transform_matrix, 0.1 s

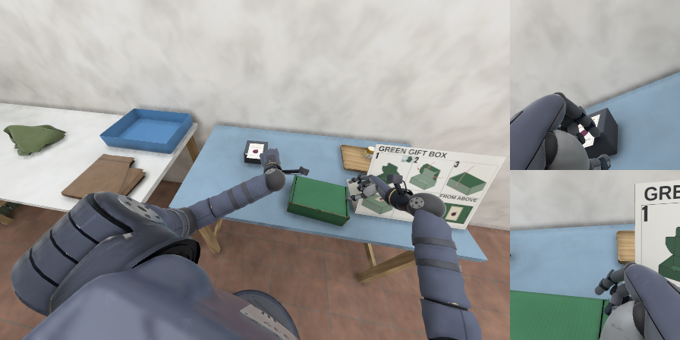R 636 -38 140, -11 64 -76, 99 16 0, 47, tips 15 4 124, 15 89 125, 6 43 75, -10 40 66, -21 39 60. L 593 275 141, 48 19 -86, -63 -60 -49, 14, tips 15 -27 124, 15 -67 126, 7 -44 75, -10 -40 67, -22 -39 59. Base. Head 35 48. Camera 115 45 674, 55 38 -74, 57 -82 0
right matrix: -0.127 0.986 -0.105 0.636 0.751 0.165 0.639 -0.038 0.647 0.002 -0.762 0.140; gripper: 0.047; thumb: 0.015 0.004 0.124; index: 0.015 0.089 0.125; middle: 0.006 0.043 0.075; ring: -0.010 0.040 0.066; little: -0.021 0.039 0.060
left matrix: 0.605 -0.635 0.481 0.593 -0.778 -0.600 0.187 0.275 0.170 -0.487 -0.857 0.141; gripper: 0.014; thumb: 0.015 -0.027 0.124; index: 0.015 -0.067 0.126; middle: 0.007 -0.044 0.075; ring: -0.010 -0.040 0.067; little: -0.022 -0.039 0.059
base: 0.000 0.000 0.000
head: 0.610 0.839

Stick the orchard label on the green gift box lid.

right matrix: -0.127 0.986 -0.105 0.636 0.752 0.165 0.639 -0.038 0.647 0.002 -0.762 0.140
left matrix: 0.582 -0.582 0.567 0.592 -0.802 -0.525 0.285 0.298 0.132 -0.621 -0.773 0.125; thumb: 0.014 -0.027 0.125; middle: 0.006 -0.043 0.075; little: -0.021 -0.039 0.059
